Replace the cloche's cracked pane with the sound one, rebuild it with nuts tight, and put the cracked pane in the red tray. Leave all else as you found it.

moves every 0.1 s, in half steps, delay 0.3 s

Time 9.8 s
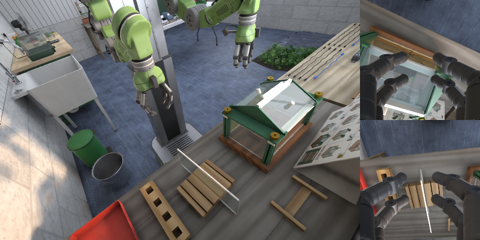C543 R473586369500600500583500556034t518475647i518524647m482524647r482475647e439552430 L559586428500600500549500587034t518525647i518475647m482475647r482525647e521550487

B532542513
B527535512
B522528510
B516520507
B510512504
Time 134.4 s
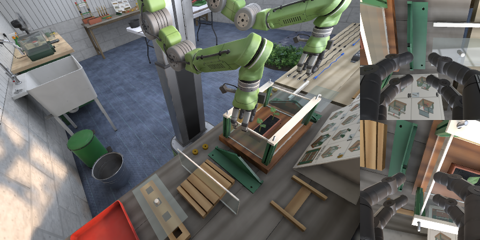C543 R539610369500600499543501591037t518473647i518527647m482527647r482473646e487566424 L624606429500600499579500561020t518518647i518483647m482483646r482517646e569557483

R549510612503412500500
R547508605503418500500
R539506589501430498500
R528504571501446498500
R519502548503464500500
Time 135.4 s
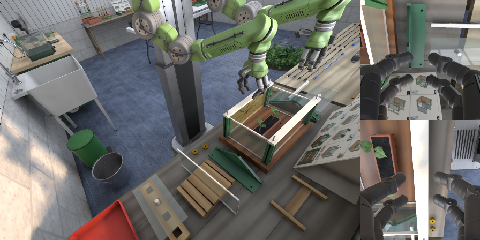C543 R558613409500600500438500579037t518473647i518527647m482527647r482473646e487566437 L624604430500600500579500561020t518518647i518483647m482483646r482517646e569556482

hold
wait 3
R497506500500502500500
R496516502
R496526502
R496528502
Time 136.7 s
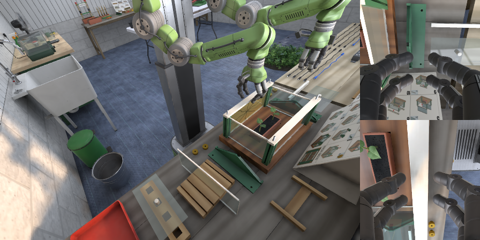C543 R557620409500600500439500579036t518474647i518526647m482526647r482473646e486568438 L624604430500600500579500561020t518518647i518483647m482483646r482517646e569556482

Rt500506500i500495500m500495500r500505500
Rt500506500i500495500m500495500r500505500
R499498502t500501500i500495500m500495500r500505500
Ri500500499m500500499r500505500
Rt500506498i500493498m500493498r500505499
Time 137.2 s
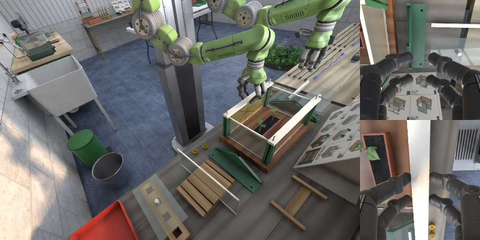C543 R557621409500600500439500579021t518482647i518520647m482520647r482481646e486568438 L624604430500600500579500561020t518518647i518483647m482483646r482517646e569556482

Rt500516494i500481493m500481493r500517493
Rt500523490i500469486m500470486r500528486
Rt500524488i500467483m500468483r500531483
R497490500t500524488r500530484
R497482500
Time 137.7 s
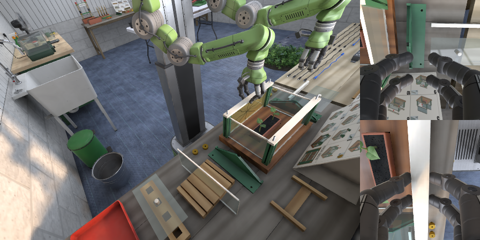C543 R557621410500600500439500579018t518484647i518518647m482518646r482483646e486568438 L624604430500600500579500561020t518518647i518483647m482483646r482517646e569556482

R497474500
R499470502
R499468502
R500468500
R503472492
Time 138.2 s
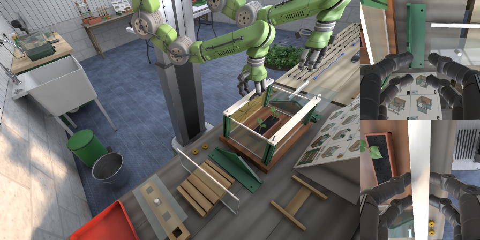C543 R557616409500600500439500579018t518484647i518518646m482518646r482484646e486566438 L624604430500600500579500561020t518518647i518483647m482483646r482517646e569556482

R512476481
R528488461
R544496443
R553502430
R555504426
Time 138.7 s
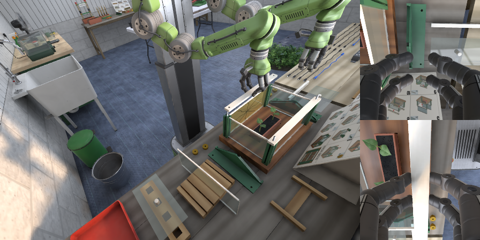C543 R560610405500600500439500579018t518484647i518518646m482517646r482484646e491563435 L624604430500600500579500561020t518518647i518483647m482483646r482517646e569556482

R548502436
R537500450
R523498467498500499500
R513498480
R505498491
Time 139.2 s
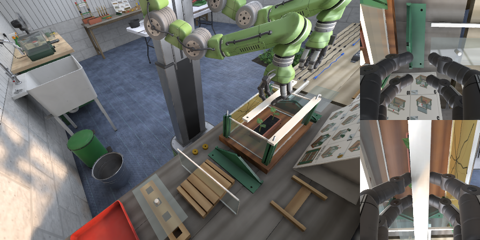C543 R574611389499600501439499579018t518484647i518518646m482517646r482484646e506558424 L624604430500600500579500561020t518518647i518483647m482483646r482517646e569556483

hold
hold
R497508500
R497516500
R497528500
R497534500498498499500
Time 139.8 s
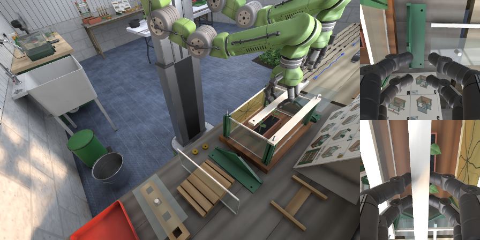C543 R576611386499600500439500579018t518484647i518518646m482517646r482484646e508557423 L624604430500600500579500561020t518518647i518483647m482483646r482517646e569556483

R497534500
R499526502
R499518502
R497512500t500518492i500474488m500476489r500523489
R497506500t500506498i500491497m500491497r500508497
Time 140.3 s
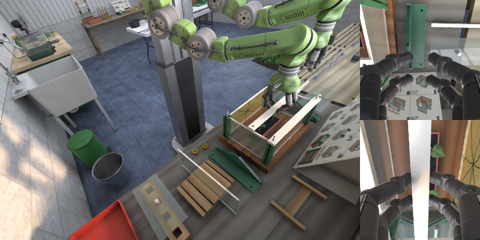C543 R576619386500600500438500578018t518484647i518518646m482517646r482484646e508559423 L624604430500600500579500561020t518518647i518483647m482483646r482517646e569556483

Rt500499500i500501500m500501500r500499500
Rt500499500i500501500m500501500r500499500
Rt500498500i500501500m500501500r500499500
Rt500498500i500502500m500502500r500498500
Rt500494500i500505500m500505500r500495500
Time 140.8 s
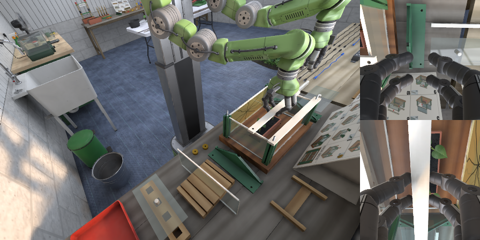C543 R576621386500600500438500578021t518483647i518520647m482519646r482482646e508560423 L624604430500600500579500561020t518518647i518483647m482483646r482517646e569556483

Rt500494500i500506500m500506500r500493500
Ri500503500m500504500r500495500
Rr500498500
hold
hold
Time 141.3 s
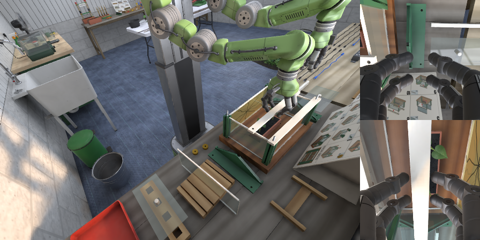C543 R576622386500600500438500578033t518476647i518525647m482524647r482476646e508560423 L624604430500600500579500561020t518518647i518483647m482483646r482517646e569556483

R497486500
R497472500t500504500i500496500m500497500r500502500
R495460503t500506500i500494500m500495500r500504500
R490456513t500506500i500494500r500504500
R470466538m500495500r500504500
R452482561t500503499i500496499m500497499
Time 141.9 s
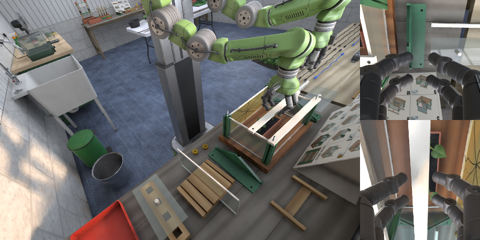C543 R576618386500600500438500579030t518477647i518523647m482524647r482476646e508559423 L624604430500600500579500561020t518518647i518483647m482483646r482517646e569556483

R437502577t500508497i500488496m500489497r500511497
R435512579t500500499i500499500m500499500r500502500
R443518570502502501500t500498501
R455520554i500506502
R472516536
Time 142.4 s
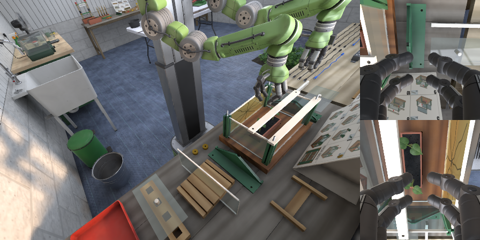C543 R566613399501600499438501579011t518486645i518513645m482515645r482484645e494564433 L624604430500600500579500561020t518518647i518483647m482483646r482517646e569556483

R483510522
R490504513
hold
hold
hold
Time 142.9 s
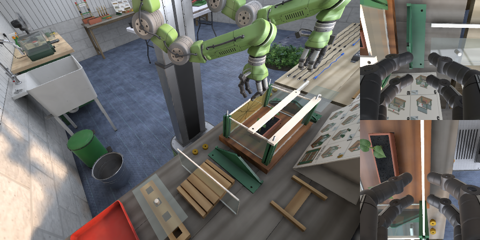C543 R558617409500600500439500579020t518482647i518518647m482518646r482482646e486567438 L624604430500600500579500561020t518518647i518483647m482483646r482517646e569556482

hold
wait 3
R497510500
R496522499t500501500i500498500m500499500r500501500
R496530499t500504499i500494498m500495499r500505499
R497532500t500501500i500499500m500499500r500501500
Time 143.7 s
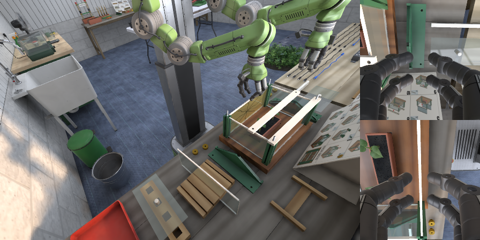C543 R557617409500600500439500579020t518482647i518518647m482518646r482482646e486567438 L624604430500600500579500561020t518518647i518483647m482483646r482517646e569556482

R499528502
R499520502t500502501i500499501m500499501r500501501
R496510502t500505500i500495500m500496500r500503500
R497504500t500506500r500504500
Rt500506500i500495500m500495500r500505500
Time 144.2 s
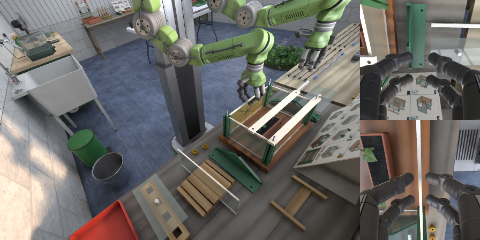C543 R557625409500600500439500579016t518484647i518516647m482516646r482484646e486569438 L624604430500600500579500561020t518518647i518483647m482483646r482517646e569556482

Rt500505500i500495500m500496500r500504500e497490500
Rt500506500i500495500m500496500r500504500
Rt500501500i500499500m500495500r500505500
Rm500499500
Rt500500499r500505500
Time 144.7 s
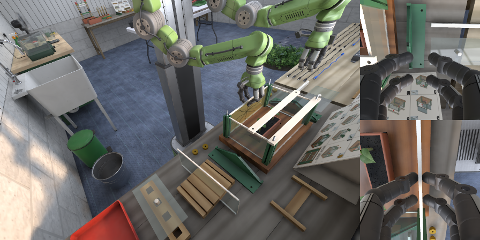C543 R557626409500600500439500579002t518492647i518510647m482510647r482490646e485569438 L624604430500600500579500561020t518518647i518483647m482483646r482517646e569556482

Rt500513494i500484492m500486493r500513493
Rt500523488i500470483m500471483r500526484
R499498502t500529482i500461473m500461473r500535474
R499492502t500527483m500462474
R499486502r500534476
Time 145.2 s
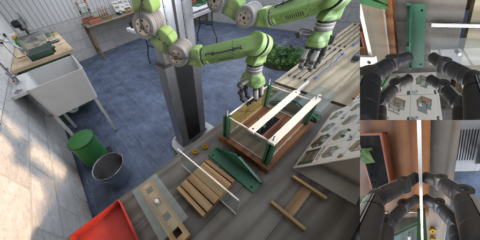C543 R557626409500600500439500579000t518494646i518509646m482509646r482494646e485569438 L624604430500600500579500561020t518518647i518483647m482483646r482517646e569556482

R497480500m500464475
R497472500
R497458500
R499444502
R499438502
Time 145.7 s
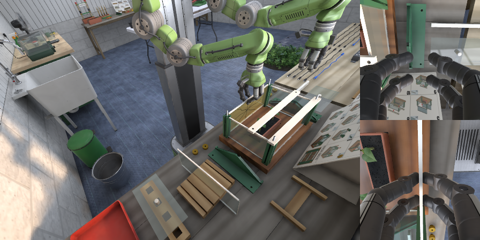C543 R557622409500600500439500579000t518495646i518508646m482508646r482494646e485568438 L624604430500600500579500561020t518518647i518483647m482483646r482517646e569556482

R500436500
R497436500
R497434500
R499436502
R499436502500500500500
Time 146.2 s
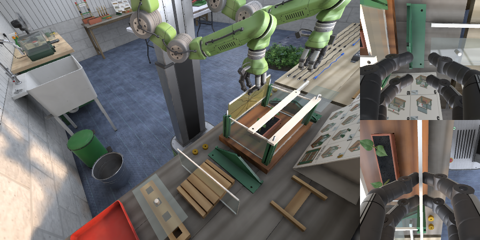C543 R557607409500600500439501579000t518495646i518508646m482508646r482494646e487563437 L624604430500600500579500561020t518518647i518483647m482483646r482517646e569556482

R497436498
R494440488
R486450463
R477464439
R475474432
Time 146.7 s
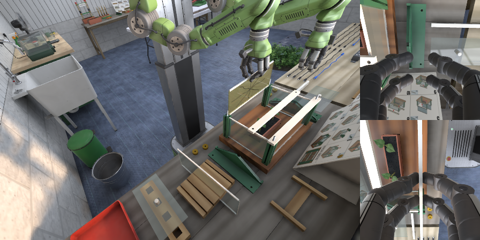C543 R557591408501600500439501579000t518495646i518508646m482508646r482494646e489554436 L624604430500600500579500561020t518518647i518483647m482483646r482517646e569556482

R478480440
R484486459
R489490476 L499498502
R495494491
R497496498
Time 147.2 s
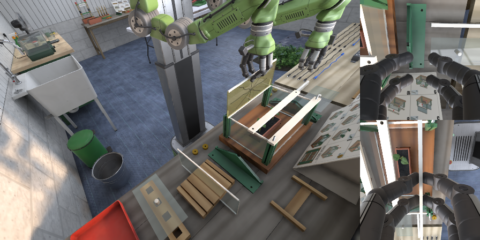C543 R552585394501600500439500579000t518495646i518508646m482508646r482494646e489548432 L624604430500600500579500561020t518518647i518483647m482483646r482517646e569556482

hold
hold
B501498500
B502492500
B504483500
B506473500
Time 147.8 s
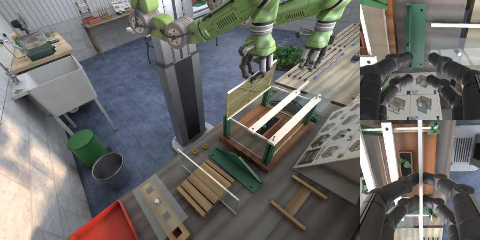C543 R551585392500600500439500579000t518495646i518508646m482508646r482494646e489548431 L624604430500600500579500561020t518518647i518483647m482483646r482517646e569556482

B508464499
B510455499
B512448499
B513443499
B514439499
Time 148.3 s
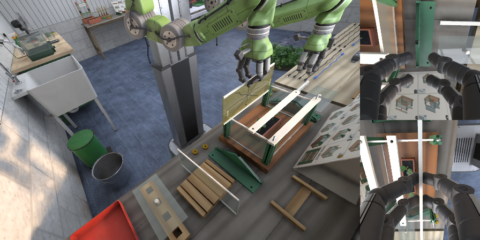C543 R544584383500600500439500579000t518495646i518508646m482508646r482494646e479548419 L616604420500600500579501561020t518518647i518483647m482483646r482517646e559556470

B515436499
B515434499
B515433499
B515434499
B515436499
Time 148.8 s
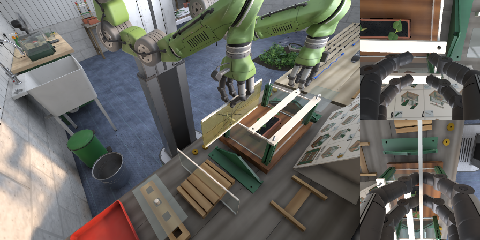C543 R523584357500600500439500579000t518495646i518508646m482508646r482494646e459548394 L596604395500600500579500561020t518518647i518483647m482483646r482517646e539556445

B513440499
B512445499
B511452499
B510459499
B508468499
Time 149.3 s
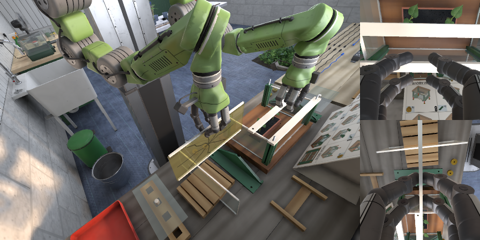C543 R500585330501600500439500579000t518495646i518508646m482508646r482494646e437548368 L573604367500600500580500560020t518518647i518483647m482483646r482517646e518556419

B505477500
B503486500
hold
hold
hold
